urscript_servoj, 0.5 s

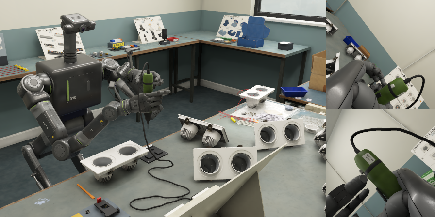R joints 47 -2 -24 99 14 -25 82, 616 56 1127, 36 92 16, 85 -40 35, 53, tips 16 0 124, 15 93 126, 6 43 77, -10 37 74, -24 38 69. L joints 62 13 -37 124 -4 -84 127, 556 29 1166, 69 -72 0, -72 -69 0, 57, tips 15 -10 125, 23 -82 125, 6 -83 125, -10 -40 66, -21 -39 60. Torso joints 210. Base. Camera 1492 -877 1572, -63 68 -37, 73 69 1
servoj([0.8199, -0.0369, -0.4163, 1.7310, 0.2517, -0.4443, 1.4343]) # right
rq_move(114) # right
set_thumb([0.016, 0.000, 0.124]) # right
set_index([0.015, 0.093, 0.126]) # right
set_middle([0.006, 0.043, 0.077]) # right
set_ring([-0.010, 0.037, 0.074]) # right
set_little([-0.024, 0.038, 0.069]) # right
servoj([1.0876, 0.2182, -0.6375, 2.1705, -0.0696, -1.4585, 2.2120]) # left
rq_move(103) # left
set_thumb([0.015, -0.010, 0.125]) # left
set_index([0.023, -0.082, 0.125]) # left
set_middle([0.006, -0.083, 0.125]) # left
set_ring([-0.010, -0.040, 0.066]) # left
set_little([-0.021, -0.039, 0.060]) # left
set_torso([0.210])
set_base([0.000, 0.000, 0.0000])

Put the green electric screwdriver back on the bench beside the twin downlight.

servoj([0.8232, -0.0336, -0.4182, 1.7338, 0.2532, -0.4556, 1.4338]) # right
rq_move(157) # right
set_thumb([0.013, 0.011, 0.126]) # right
set_index([0.015, 0.093, 0.125]) # right
set_middle([0.007, 0.043, 0.061]) # right
set_ring([-0.010, 0.041, 0.053]) # right
set_little([-0.022, 0.039, 0.051]) # right
servoj([1.1728, 0.2088, -0.7144, 2.0517, -0.0540, -1.4439, 2.2885]) # left
rq_move(102) # left
set_index([0.023, -0.083, 0.125]) # left
set_middle([0.006, -0.082, 0.125]) # left
